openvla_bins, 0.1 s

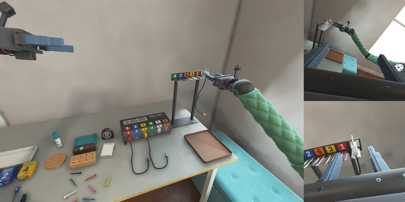R 356 -148 838, -32 -44 84, 95 -15 28, 58. L -253 -159 412, 95 -2 31, 30 21 -93, 110. Camera 643, 0 -88 -47

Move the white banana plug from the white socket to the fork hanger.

132 132 116 128 128 128 178 128 128 128 128 128 128 255
